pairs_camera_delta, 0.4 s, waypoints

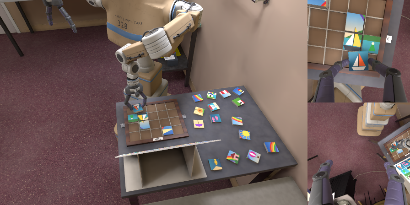R -413 -345 875, 1 66 75, 88 35 -32, 126, tips 0 -74 146, 0 74 147. L -92 22 1059, 7 82 57, -94 25 -24, 45, tips 0 31 146, 0 -31 147. Base. Camera 860, -1 -66 -75

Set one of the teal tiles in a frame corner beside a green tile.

R: position x=+0 y=+0 z=+0 rotation rx=-0.1 ry=+0.0 rz=+0.0 | L: position x=-30 y=+5 z=+6 rotation rx=+0.1 ry=+6.3 rz=+8.3 grip=-15 thumb thumb_x=+0 thumb_y=-13 thumb_z=-3 index index_x=+0 index_y=+17 index_z=-4 | base forward=+0 left=+0 turn_left=+0.0
